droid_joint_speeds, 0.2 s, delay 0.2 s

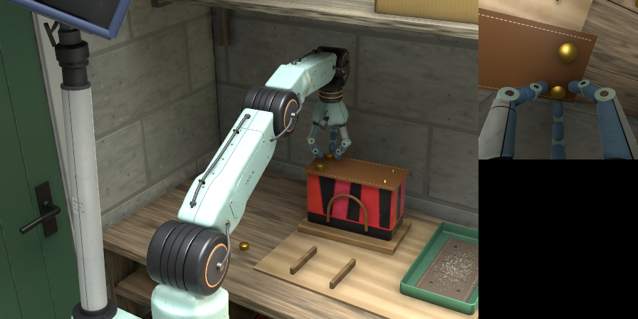R joints -6 54 36 0 85 -70, 672 75 210, 0 1 -100, 24 97 0, 38, tips 0 -27 146, 23 13 147, -23 13 146. Torso joints 308. Base. Camera -788 -693 990, 73 53 -44, 57 -82 -5

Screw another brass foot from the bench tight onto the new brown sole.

[0.00, 0.02, -0.04, 0.00, 0.04, -2.20, 0.74, 0.000, 0.000, 0.000, 0.000, 0.000, 0.000, 0.000, 0.000, 0.000, 0.000, 0.000, 0.000, 0.00]
